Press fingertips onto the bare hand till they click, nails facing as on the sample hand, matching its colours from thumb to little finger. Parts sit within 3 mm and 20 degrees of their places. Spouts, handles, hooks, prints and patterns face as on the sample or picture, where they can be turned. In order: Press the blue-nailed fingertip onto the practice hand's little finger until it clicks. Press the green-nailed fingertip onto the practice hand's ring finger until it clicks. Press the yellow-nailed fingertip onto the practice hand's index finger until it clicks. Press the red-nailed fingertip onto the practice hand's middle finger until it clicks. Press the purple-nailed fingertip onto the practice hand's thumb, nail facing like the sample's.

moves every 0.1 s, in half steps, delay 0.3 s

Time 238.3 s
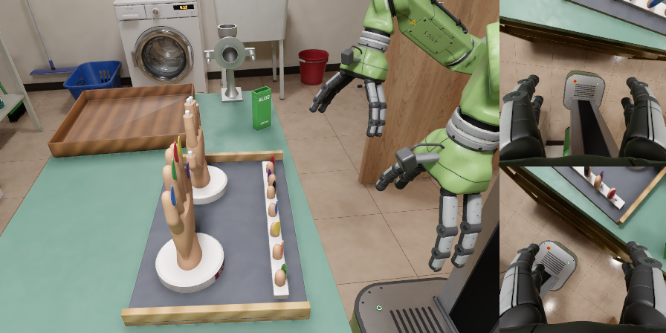C536 R553597420471593476432498573126t518426647i518574647m482574647r482426647e639574440 L563597343485599509478488597126t518574647i518426647m482426647r482574647e641569341

hold
B504504500
B512514500
B523526500
B530534500
B532536500
B528531500
B519520500
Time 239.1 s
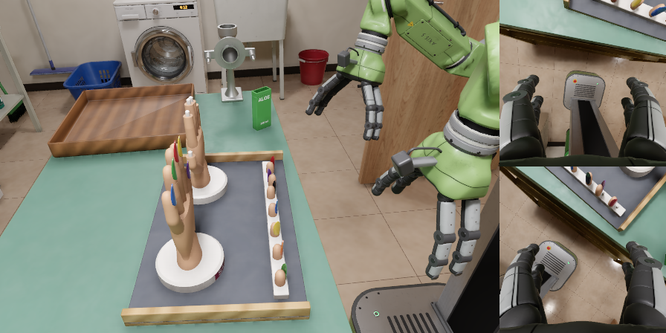C536 R549596414471592475432498573126t518426647i518574647m482574647r482426647e635574435 L559596337485599508478489597126t518574647i518426647m482426647r482574647e637569336

hold
hold
L514492517
hold
hold
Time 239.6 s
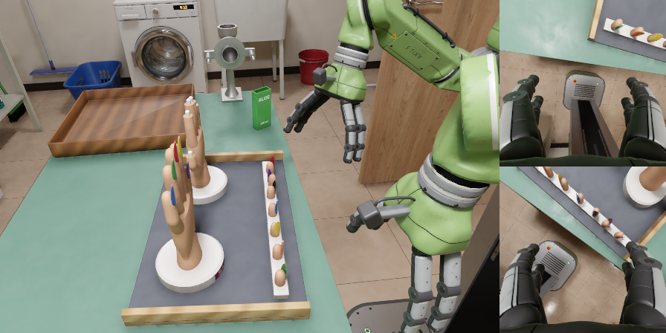C536 R537597399472593476432498573126t518426647i518574647m482574647r482426647e624574421 L547598322486599510478487597126t518574647i518426647m482426647r482574647e627568322

hold
hold
hold
hold
R506498506
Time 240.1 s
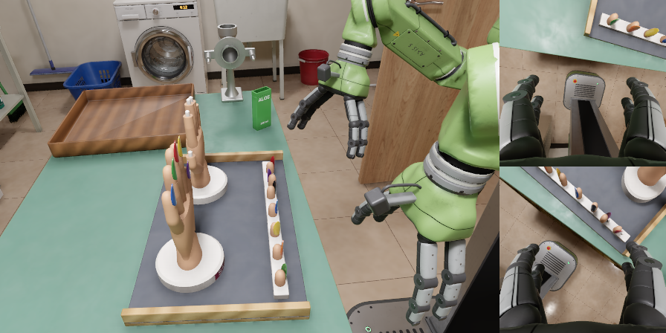C536 R538597401471593476432498573126t518426647i518574647m482574647r482426647e625574422 L548597324486599509478488597126t518574647i518426647m482426647r482574647e627569323

Rt500502500i500499500m500499500r500501500
R495500493503498499500t500507500i500493500m500493500r500507500
R487500482507496499500t500512500i500488500m500488500r500512500
R483498477513490501500t500511500i500489500m500489500r500511500
R481496476518486501500t500509499i500490499m500490499r500510499
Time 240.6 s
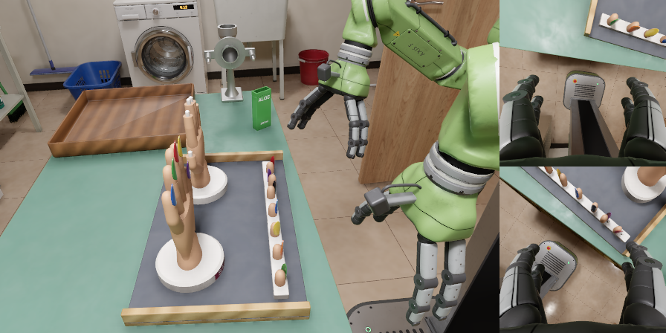C536 R539597402471593476432498573126t518427647i518573647m482573647r482427647e625574421 L549597324485599509478488597126t518574647i518426647m482426647r482574647e627569322

R481496476523482499500t500506500i500489500m500489500r500511500
R481496473526478498500t500504500i500489500m500489500r500511500
R481496473529476498500t500505500i500488500m500488500r500512500
R479496472530476496500t500507500i500489500m500489500r500511500
R478498469530476496500t500508500i500489500m500489500r500511500
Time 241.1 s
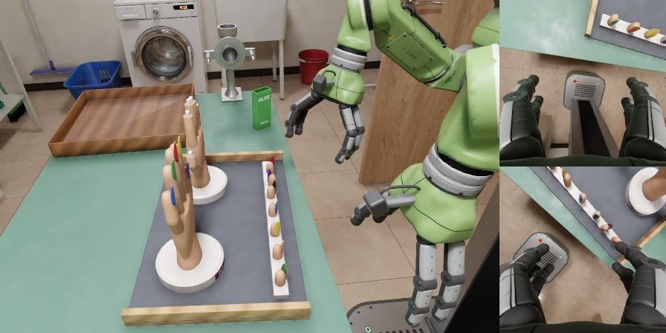C536 R534596396474596487424487563096t518443647i518555647m482555647r482445647e616574423 L549597324485599509478488597126t518574647i518426647m482426647r482574647e627569322

R478498469531476494500t500508500i500488500m500488500r500512500
R478498469529476493500t500509500i500488500m500488500r500512500
R478500469527476492500t500509500i500488500m500488500r500512500
R480500470528476491500t500509500i500488500m500488500r500512500
R480500470529476489500t500511500i500488500m500488500r500512500
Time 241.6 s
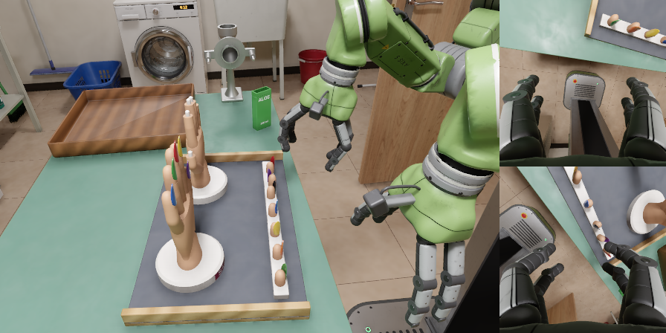C536 R529596389478597509411477540069t518453647i518538647m482538647r482462647e603571419 L548597324485599509478488597126t518574647i518426647m482426647r482574647e627569322

R478500469527476488500t500512500i500494500m500494500r500506500
R478500469527478488500t500512500i500494500m500494500r500506500
R478502469527478488500t500512500r500503500
R479502468527478485500t500504498i500490497m500490497r500510497
R479502468525478484500t500501500i500499500m500499500r500501500
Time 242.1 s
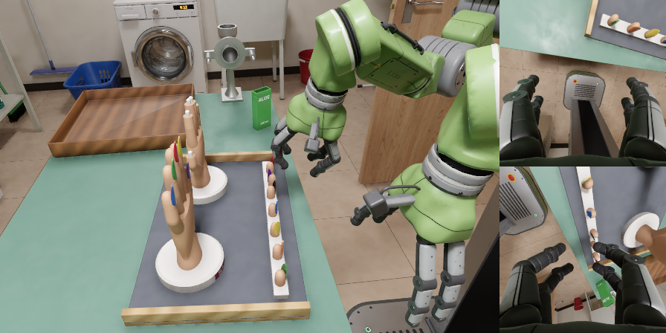C536 R523596381484594530403479514038t518469647i518523647m482523647r482477647e591564409 L548597324485599509478488597126t518574647i518426647m482426647r482574647e627569322

R479504468525478484500t500502500
R482506471525480484500
R482504471519484486500
R483506472512488491500
R483508472507492495500
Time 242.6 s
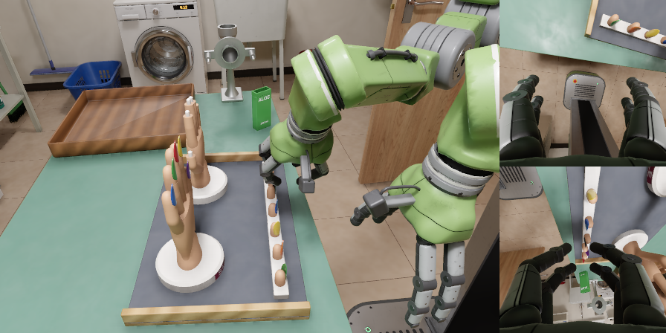C536 R517597373489586550401492491026t518477646i518519647m482519647r482481647e580555396 L548597324486599509478488597126t518574647i518426647m482426647r482574647e627569322

R488510480
R493508487
R499506497
R502504501
hold
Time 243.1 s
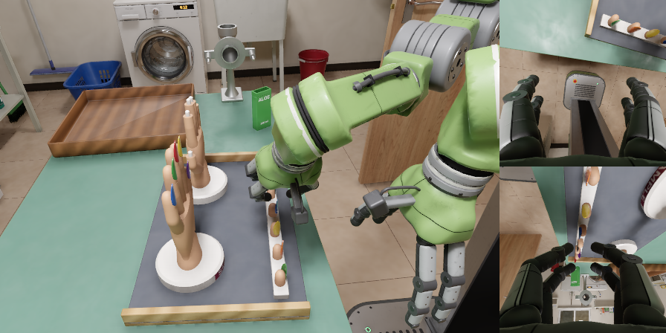C536 R512599366490582557401500483025t518479646i518520647m482520647r482480647e572551386 L548597324486599509478488597126t518574647i518426647m482426647r482574647e627569322

hold
hold
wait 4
R500516530
R495536554e511528534
R497548555e510528531
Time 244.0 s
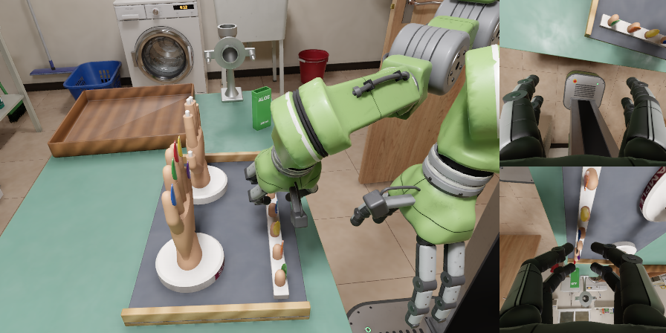C536 R512600366490582557401500483025t518479646i518520647m482520647r482480647e572552386 L548597324486599509478488597126t518574647i518426647m482426647r482574647e627569322

R497546537e507518520
R500542521e503514511
R500532509e500510504
R501522503
R501512503
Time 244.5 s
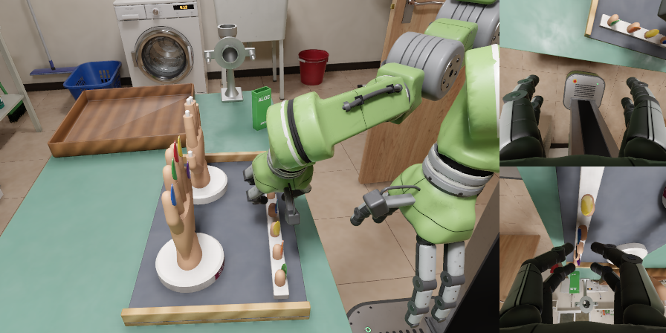C536 R511609375490582556401500483025t518479646i518520647m482520647r482480647e574558392 L548597324486599509478488597126t518574647i518426647m482426647r482574647e627569322

R503506504
hold
R502500501
hold
hold
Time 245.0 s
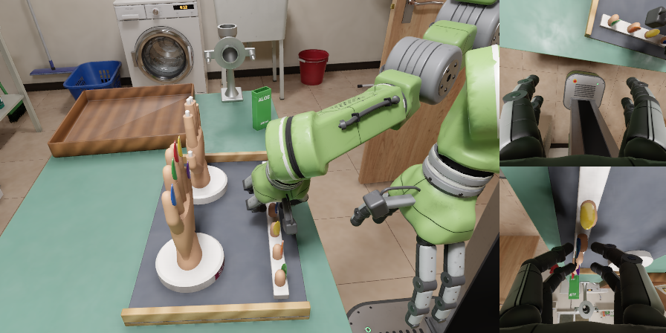C536 R511614377490582557401500483025t518479646i518520647m482520647r482480647e574560392 L548597324486599509478488597126t518574647i518426647m482426647r482574647e627569322

hold
R502502501t500505500i500495500m500494500r500505500
R502504501
Ri500494500r500506500
Rt500505500i500494500m500494500r500506500
R502500501i500494500m500494500r500506500
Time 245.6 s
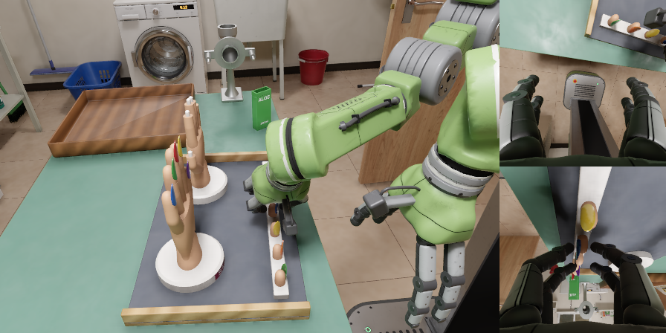C536 R511615377490582557401500483021t518481646i518518647m482518647r482482647e574560392 L548597324486599509478488597126t518574647i518426647m482426647r482574647e627569322

Rt500499500i500499500m500494500r500506500
Ri500500499m500494500r500506500
Rm500494500r500506500
Rt500505498i500492497m500494497r500506497
Rt500515494i500478491m500482490r500518490
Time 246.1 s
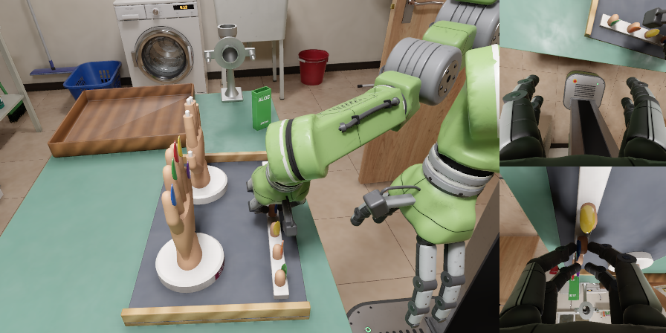C536 R511615376490582556401500483015t518484647i518515648m482510647r482490647e574560392 L548597324486599509478488597126t518574647i518426647m482426647r482574647e627569322

Rt500523489i500467482m500472481r500528481
Rt500525487i500465479m500469479r500531479
hold
Rt500524488
R501496503
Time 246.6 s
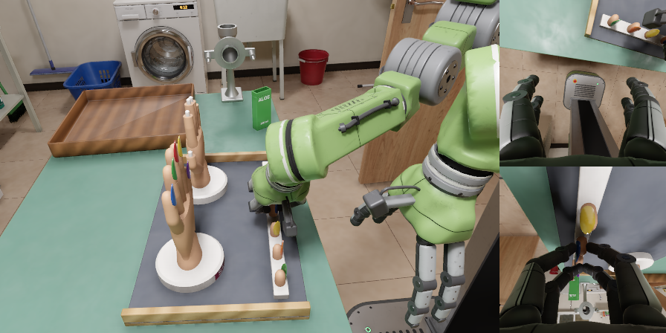C536 R511615376490582557401500483011t518485646i518512646m482505645r482495645e574560392 L548597324486599509478488597126t518574647i518426647m482426647r482574647e627569322

R501486503
R503472504
R500452509500498500500
R496436519500496500500
R484426537500492500500
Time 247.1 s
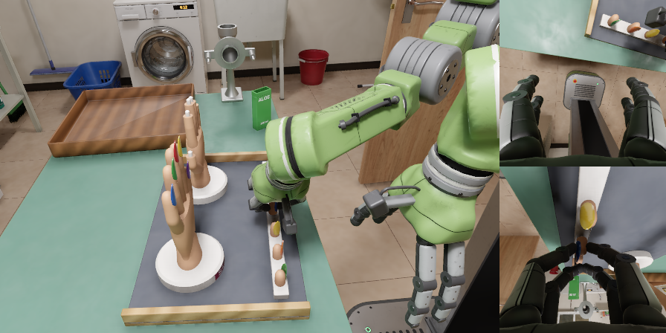C536 R511614377490582556401500483010t518486646i518512646m482505645r482495645e574559392 L548597324486599509478488597126t518574647i518426647m482426647r482574647e627569322

R472422551500490500500
R465422558501488498500
R460424563503486499500
R456426562502486501500
R454426562502486501500
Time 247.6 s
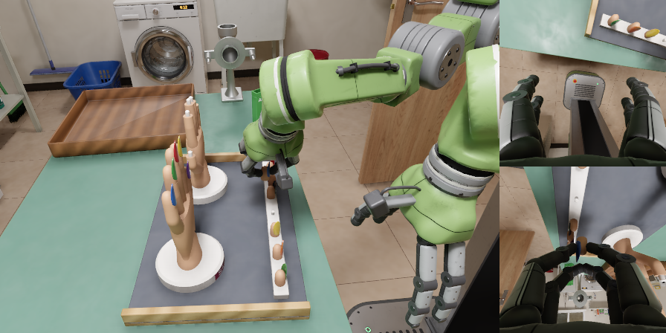C536 R506596385486582555403500477010t518486646i518512646m482505645r482495645e575554396 L548597324486599509478488597126t518574647i518426647m482426647r482574647e627569322

R453430561500488500500
R448432560500488500500
R444434560502488501500
R441438556502488501500
R442450546501492503500
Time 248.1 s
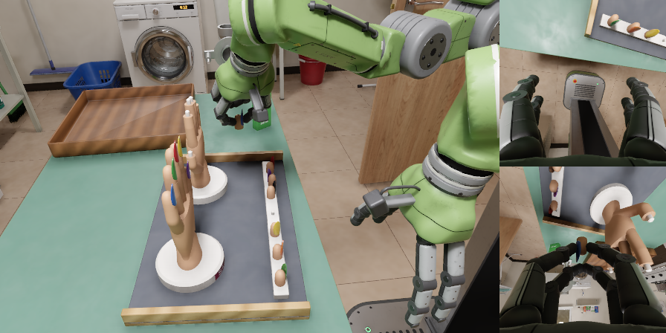C536 R493578400480582553406500465010t518486646i518512646m482505645r482495645e571551401 L548597324486599509478488597126t518574647i518426647m482426647r482574647e627569322

R446462536
R452478524502498501500
R460488514
R473500508
R485506503
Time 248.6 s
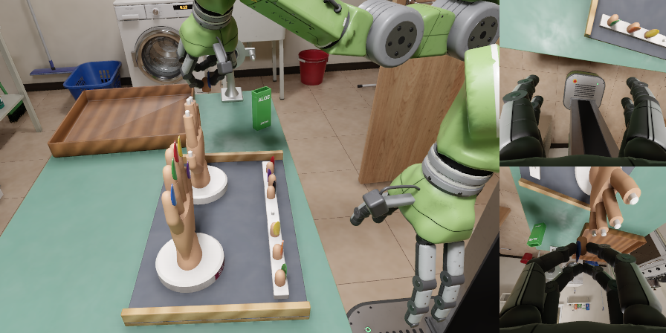C536 R478565412477582552409500459010t518486646i518512646m482505645r482495645e560547403 L548597324486599509478488597126t518574647i518426647m482426647r482574647e627569322

R495508502499500502500
R499506502
hold
hold
R501500498
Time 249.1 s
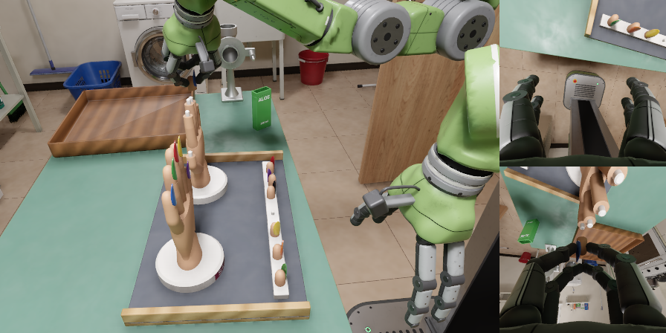C536 R472566414476582552409500458010t518486646i518512646m482505645r482495645e554545403 L548597324486599509478488597126t518574647i518426647m482426647r482574647e627569322

hold
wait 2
R503508502501500503500
R503516502502500505500
R503522499
R503522499
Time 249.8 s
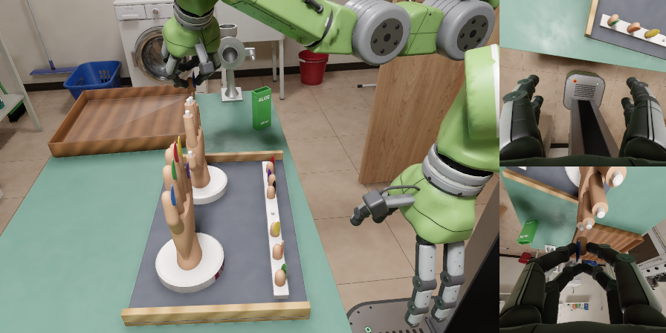C536 R472566414476582552409500458010t518486646i518512646m482505645r482495645e554545403 L548597324486599509478488597126t518574647i518426647m482426647r482574647e627569322

R502516501
R502510501
R502506501
R502508501
R502512501
